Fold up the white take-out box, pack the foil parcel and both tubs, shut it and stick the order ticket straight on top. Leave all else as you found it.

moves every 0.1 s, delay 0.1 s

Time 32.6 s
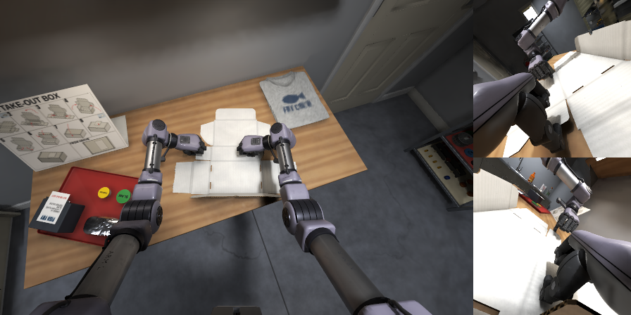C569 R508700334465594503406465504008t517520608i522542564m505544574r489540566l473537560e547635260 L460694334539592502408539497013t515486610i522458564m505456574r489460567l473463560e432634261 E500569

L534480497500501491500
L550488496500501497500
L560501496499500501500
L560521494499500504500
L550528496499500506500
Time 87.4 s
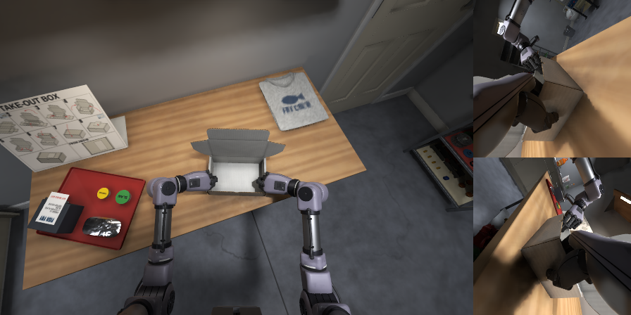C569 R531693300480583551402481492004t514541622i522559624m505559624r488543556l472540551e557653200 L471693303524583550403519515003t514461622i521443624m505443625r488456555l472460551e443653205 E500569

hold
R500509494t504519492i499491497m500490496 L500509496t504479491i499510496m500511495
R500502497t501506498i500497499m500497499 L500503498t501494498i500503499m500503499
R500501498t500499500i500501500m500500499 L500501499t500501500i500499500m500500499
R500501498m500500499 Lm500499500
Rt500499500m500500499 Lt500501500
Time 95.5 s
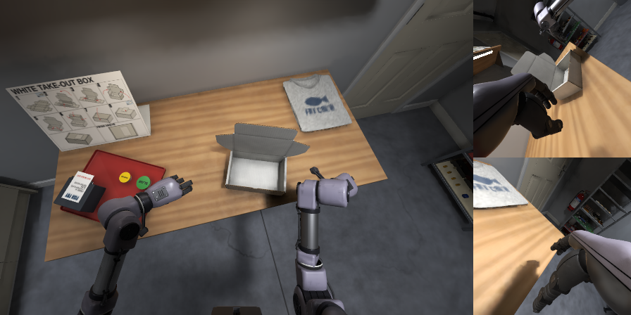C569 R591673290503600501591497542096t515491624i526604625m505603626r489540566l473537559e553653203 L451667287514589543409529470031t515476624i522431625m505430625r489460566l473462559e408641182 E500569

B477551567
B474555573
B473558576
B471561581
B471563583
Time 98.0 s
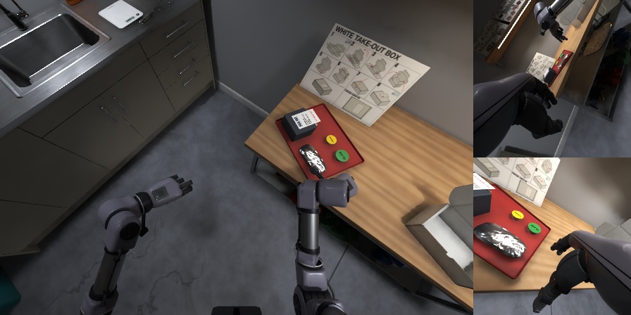C569 R591674292503600501591497542096t515491624i526604625m505603626r489540566l473537559e553653205 L451667287514589543409529470031t515476624i522431625m505430625r489460566l473462559e408641183 E500569

R498511548
R498511547500499500500
R498512546
R498512545
R498512546
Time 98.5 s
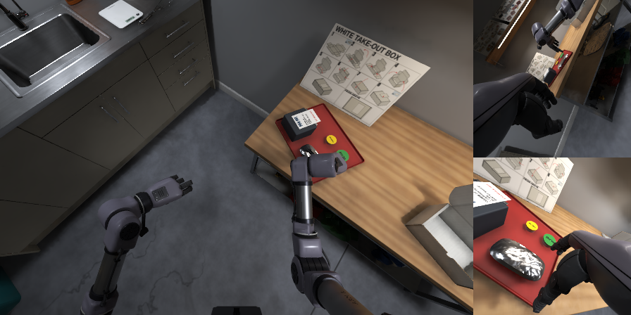C569 R590680314503600501590497543096t515491624i526604625m505603626r489540566l473537559e553652222 L451667287514589543409529470031t515476624i522431625m505430625r489460566l473462559e409641182 E500569

R497511543
R498507528
hold
hold
hold
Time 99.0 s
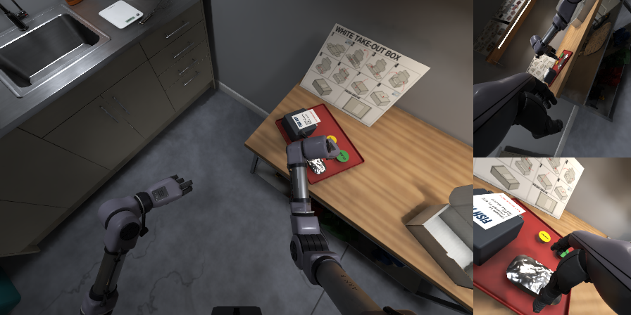C569 R589683328503600501590497543096t515491624i526604625m505603626r489540566l473537559e553648237 L451667287514589543409529470031t515476624i522431625m505430625r489460566l473462559e409641182 E500569

hold
hold
R501500500
R501499500
hold
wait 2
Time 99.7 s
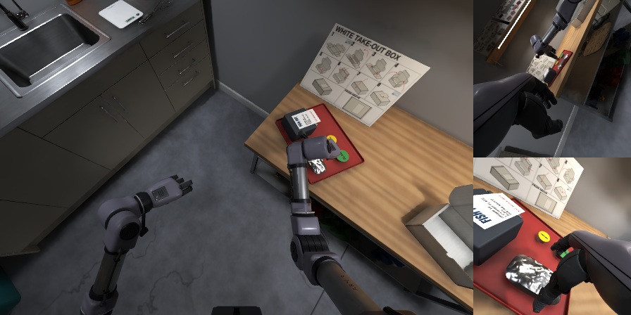C569 R589683328503600501590497543096t515491624i526604625m505603626r489540566l473537559e553648237 L451667287514589543409529470031t515476624i522431625m505430625r489460566l473462559e408641182 E500569

R501514500
R501526500500501501500
R501528498
R501522499
R500520500
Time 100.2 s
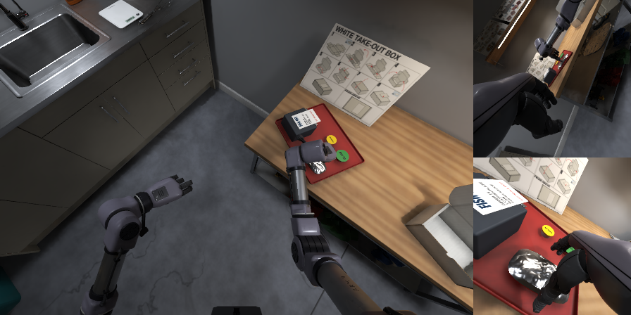C569 R590692328502600501591498542096t515491624i526604625m505603626r489540566l473537559e554648236 L451667287514589543409529470031t515476624i522431625m505430625r489460566l473462559e408641182 E500569

R500518500
R500511500
hold
hold
hold
R500500500t500503501i500498501
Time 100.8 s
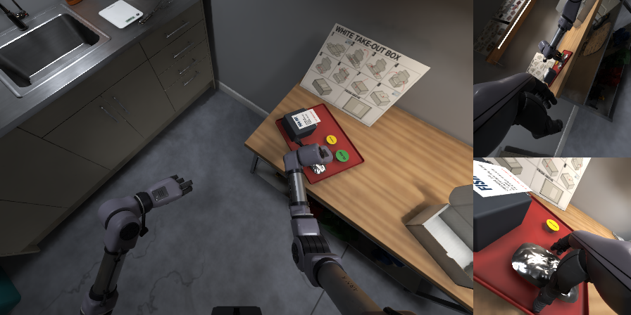C569 R590698328502600501591498542096t515490624i526604625m505603626r489540566l473537559e554648235 L451667287514589543409529470031t515476624i522431625m505430625r489460566l473462559e408641182 E500569

Rt500506501i499494501m500496500
Rt500509501i499491501m500492500
Rt500511500i499492499m500490499
Ri500497498m500489499
Rm500489500
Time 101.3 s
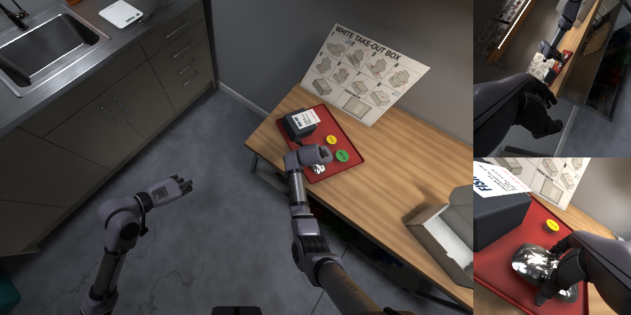C569 R590698328502600501591498542079t514499626i525592627m505594625r489540566l473537559e554648236 L451667287514589543409529470031t515476624i522431625m505430625r489460566l473462559e408641182 E500569

Rt501505499i500497499m500489500
Rt501500500i499493500m500500501
Ri499490500m500502500
Ri499490500
Rt500507501i500499500m500497500
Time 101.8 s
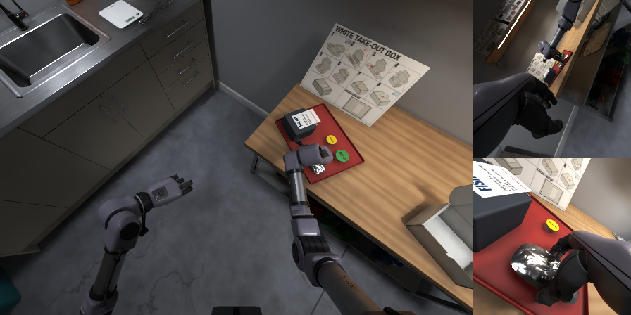C569 R590698328502600501591498542073t515500624i524586625m505589626r489540566l473537559e554648236 L451667287514589543409529470031t515476624i522431625m505430625r489460566l473462559e408641182 E500569

Rt500517500i500498500m500492499r500500497l500501498
Rt501526500i500494500m500488499l500500497
R500501500500500499500t501525499i499491500r500500497
Rt502524499i499489500m500488499r500500497l500500498
Rm500488498r500500497l500500498
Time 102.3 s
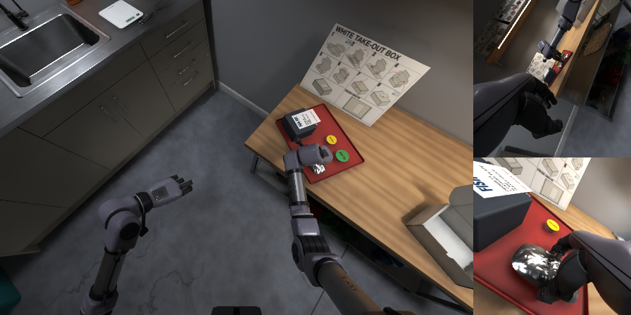C569 R590698328502600501591498542067t514504625i524585626m505586625r489540563l473537556e554648236 L451667287514589543409529470031t515476624i522431625m505430625r489460566l473462559e408641182 E500569

Rr500500497l500500498
Rr500500497l500500498
hold
R501498500r500501497l500501498
R501486500
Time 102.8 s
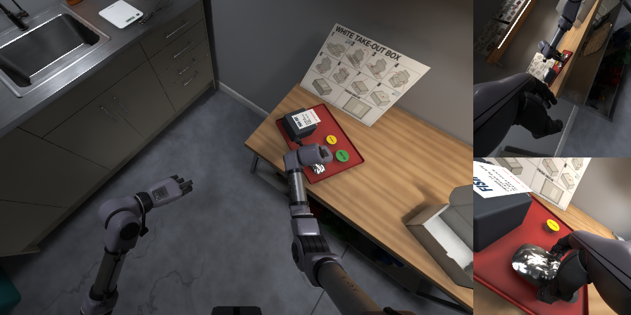C569 R590698328502600501591498542067t515504625i524585626m505586625r488541558l473538553e554648236 L451667287514589543409529470031t515476624i522431625m505430625r489460566l473462559e408641182 E500569

R500472500500499499500
R499469499501495499500r500501499l500501499
R497473497501490499500
R496480495501486499500
R496482495501483498500
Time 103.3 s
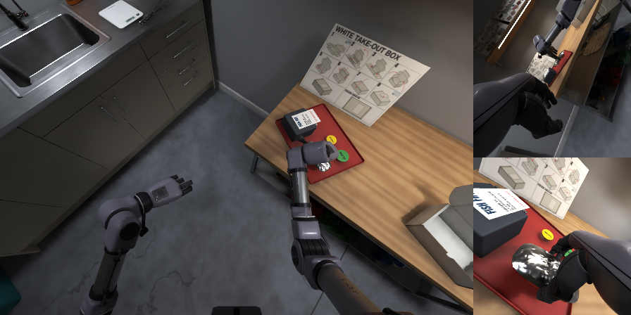C569 R589686327503600502586496550067t515504625i524585626m505586625r488542556l472539552e554649234 L451667287514589543409529470031t515476624i522431625m505430625r489460566l473462559e408641182 E500569

R496484495501482498500r500501499l500501499
R496484494502482498500
R496484495502483499500
R496484495502483499500
R496484495502483498500
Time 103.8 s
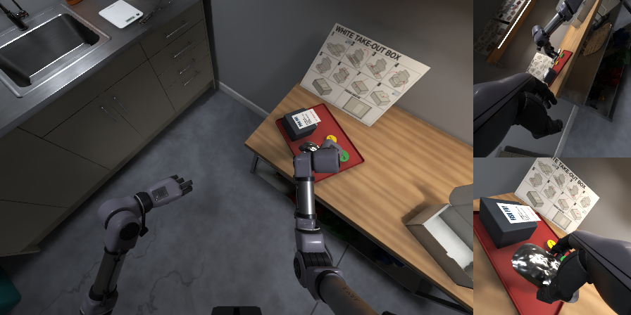C569 R587677324505600506566492575067t515504625i524585626m505586625r488543555l472540551e555651226 L451667287514589543409529470031t515476624i522431625m505430625r489460566l473462559e408641182 E500569

R496485494501484498500
R498491497500490499500
R500496499500496500500
R500499500
hold
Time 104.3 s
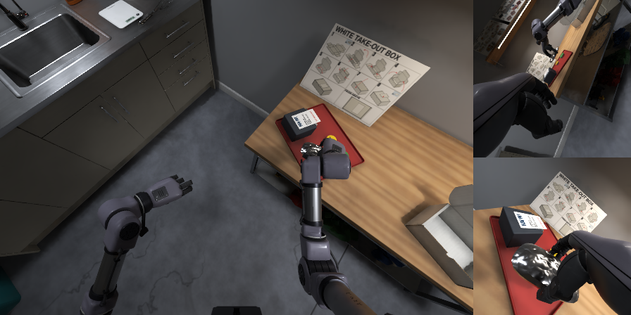C569 R586672323506599509551490586067t515504625i524585626m505586625r488543555l472540551e558652221 L451667287514589543409529470031t515476624i522431625m505430625r489460566l473462559e408641182 E500569

B500499499
B500493493
B500482481
B500469465
B500458452
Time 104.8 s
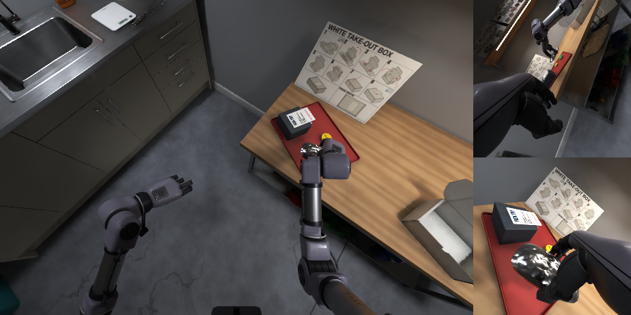C569 R585672323505599509551490585067t515504625i524585626m505586625r488543555l472540551e557652222 L451667287514589543409529470031t515476624i522431625m505430625r489460566l473462559e407641181 E500569

B500447441
B499439432
B498434427
B498433425
B498434425
